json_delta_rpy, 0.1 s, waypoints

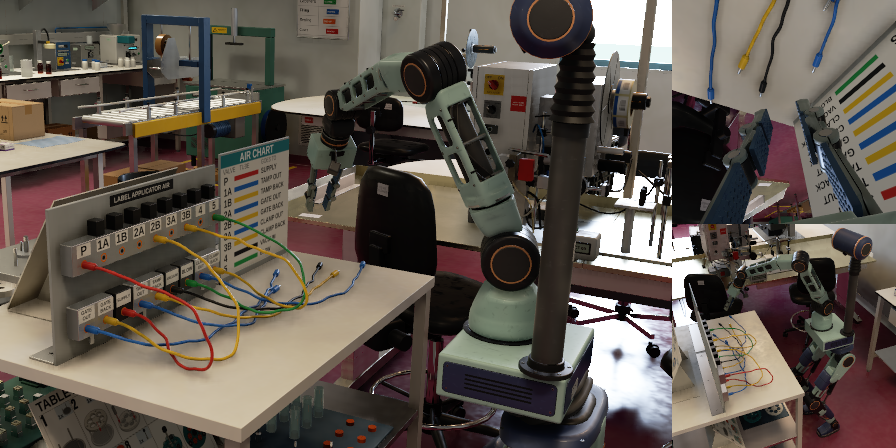R 562 -266 209, 35 -32 -88, 68 73 0, 30. Base. Camera -333 1477 678, 42 -87 -26, -89 -45 3

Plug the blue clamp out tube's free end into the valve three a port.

{"arm": {"position": {"x": -7.8, "y": -29.7, "z": -4.8}, "rotation": {"roll": -0.1, "pitch": 0.1, "yaw": -4.5}}, "base": {"forward": 0.2, "left": -0.1, "turn_left": 0.0}}
